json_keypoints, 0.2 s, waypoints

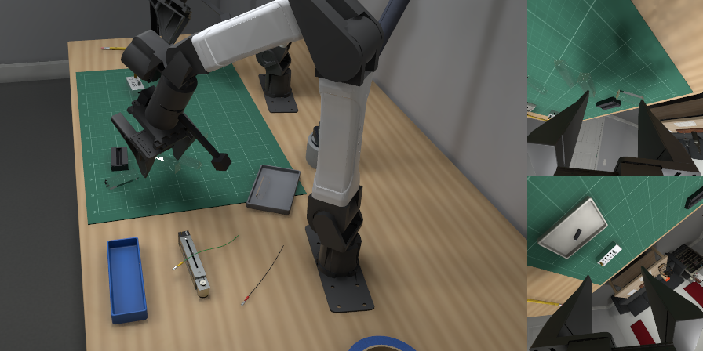R 316 -339 118, 55 27 -79, 13 90 40, 75. L 339 77 59, 32 -37 -87, 75 67 -1, 75. Camera 314 953 660, -15 -80 -58, -99 14 6
{"right": {"points": [250.0, -371.4, 212.1, 310.2, -381.8, 98.5, 322.7, -295.8, 136.9]}, "left": {"points": [299.8, 121.9, 163.4, 374.1, 109.1, 58.7, 303.3, 45.8, 59.3]}}

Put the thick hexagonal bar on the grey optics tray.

{"left": {"points": [341.9, 120.5, 159.6, 416.6, 100.1, 56.4, 340.6, 43.1, 56.4]}}
